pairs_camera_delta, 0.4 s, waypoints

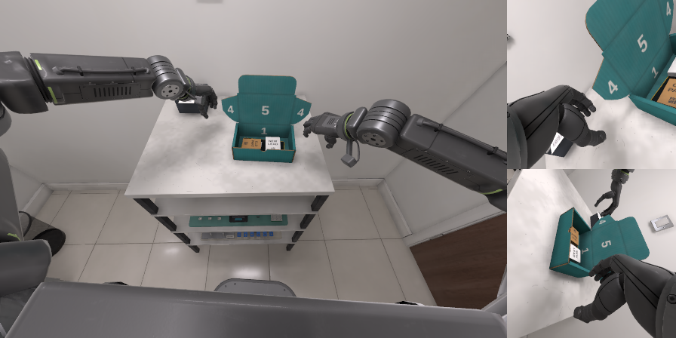R 190 -87 544, 16 24 96, -79 -55 27, 57, tips 12 4 104, 18 74 105, 3 75 105, -10 75 102, -22 74 92. L -145 -194 611, 6 49 87, -40 81 -43, 35, tips 13 -15 105, 18 -63 105, 3 -63 105, -10 -64 102, -23 -66 92. Base. Camera 1353, 0 -59 -81

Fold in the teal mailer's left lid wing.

R: position x=-17 y=-16 z=+22 rotation rx=-11.9 ry=+1.8 rz=+34.1 grip=+1 thumb thumb_x=+0 thumb_y=+0 thumb_z=+0 index index_x=+0 index_y=+0 index_z=+0 middle middle_x=+0 middle_y=+0 middle_z=+0 ring ring_x=+0 ring_y=+0 ring_z=+0 little little_x=-1 little_y=-1 little_z=+0 | L: position x=+1 y=-7 z=+4 rotation rx=+0.7 ry=+0.0 rz=-0.1 thumb thumb_x=+0 thumb_y=-1 thumb_z=+0 index index_x=+0 index_y=+0 index_z=+0 middle middle_x=+0 middle_y=+0 middle_z=+0 ring ring_x=+0 ring_y=+1 ring_z=+0 little little_x=+0 little_y=+0 little_z=+0 | base forward=+1 left=+0 turn_left=+0.0
